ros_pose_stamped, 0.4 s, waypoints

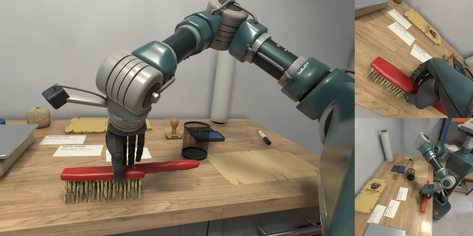R 461 50 61, 1 -1 -100, 71 -70 1, 30, tips 17 22 124, 20 68 125, 4 67 125, -13 66 122, -28 64 109. Camera 167 353 296, 46 -84 -28, -87 -50 8
pose: {position: {x: 0.4613, y: 0.0504, z: 0.0607}, orientation: {x: 0.923, y: 0.385, z: 0.003, w: 0.005}}
gripper: {position: 0.0303}
thumb: {thumb_x: 0.0165, thumb_y: 0.0221, thumb_z: 0.1244}
index: {index_x: 0.0204, index_y: 0.0677, index_z: 0.1255}
middle: {middle_x: 0.0037, middle_y: 0.0671, middle_z: 0.1250}
ring: {ring_x: -0.0126, ring_y: 0.0660, ring_z: 0.1217}
little: {little_x: -0.0279, little_y: 0.0641, little_z: 0.1094}

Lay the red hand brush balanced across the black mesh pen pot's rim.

pose: {position: {x: 0.4595, y: 0.0457, z: 0.1186}, orientation: {x: 0.922, y: 0.388, z: 0.005, w: 0.003}}
gripper: {position: 0.0166}
thumb: {thumb_x: 0.0173, thumb_y: 0.0475, thumb_z: 0.1168}
index: {index_x: 0.0201, index_y: 0.0528, index_z: 0.1214}
middle: {middle_x: 0.0041, middle_y: 0.0607, middle_z: 0.1229}
ring: {ring_x: -0.0120, ring_y: 0.0623, ring_z: 0.1209}
little: {little_x: -0.0277, little_y: 0.0647, little_z: 0.1094}
